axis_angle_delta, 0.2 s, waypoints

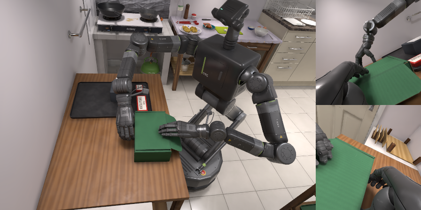R 590 -25 63, -16 12 -98, 62 79 0, 61, tips 15 9 124, 21 84 125, 4 84 125, -13 85 121, -28 87 109. L 444 81 67, 31 -55 -78, -67 45 -59, 96, tips 12 13 122, 21 -101 126, 4 -107 125, -12 -107 122, -28 -104 103. Base. Camera 934 473 801, -52 -53 -68, -77 63 10

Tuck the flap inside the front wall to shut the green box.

right position: -0.1 0.1 0.0; rotation: 0.44 -0.05 0.90 0.1; gripper: 6.1; thumb: 0.0 0.0 0.0; index: 0.0 0.0 0.0; middle: 0.0 0.0 0.0; ring: 0.0 0.0 0.0; little: 0.0 0.0 0.0
left position: 0.5 -0.3 1.7; rotation: 0.58 0.81 0.00 1.7; gripper: 9.0; thumb: 0.0 -0.3 0.1; index: 0.0 -0.4 -0.2; ring: 0.0 0.0 0.0; little: 0.0 0.0 0.0
base: 0.0 0.0 0.0
